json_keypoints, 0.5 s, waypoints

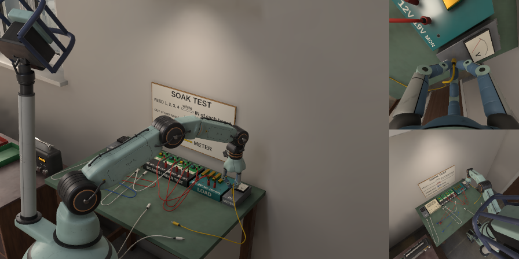R 611 -243 91, 1 -1 -100, 50 -87 1, 6, tips 0 -13 147, 11 7 147, -5 3 145. Base. Camera -752 -960 1131, 74 51 -45, 58 -81 3
{"arm": {"points": [610.0, -242.6, 211.1, 604.2, -232.3, 91.0, 617.1, -254.6, 91.2], "thumb": [0.0, -12.9, 146.8], "index": [11.3, 7.2, 146.9], "middle": [-5.4, 3.3, 145.2]}, "base": [0.0, 0.0, 0.000]}

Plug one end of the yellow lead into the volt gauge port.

{"arm": {"points": [609.8, -242.8, 211.0, 605.6, -234.9, 91.0, 615.5, -252.3, 91.1], "thumb": [0.0, -1.8, 144.0], "index": [2.2, 0.3, 143.3], "middle": [-5.1, 3.0, 145.0]}, "base": [0.0, 0.1, 0.000]}
